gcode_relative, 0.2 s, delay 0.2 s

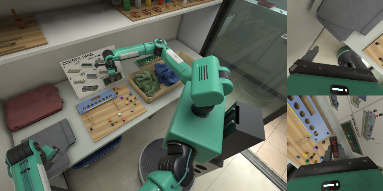R 670 -207 969, 0 0 -100, 68 -73 0, 21. L 584 444 1021, 1 0 -100, 0 -100 0, 110. Base. Camera 180 417 1752, 20 -59 -78, -91 -40 6

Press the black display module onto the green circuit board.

T1 G91 G1 X-6.3 Y-49.3 Z-1.9 A0.1 B-0.1 C1.3 S0.0
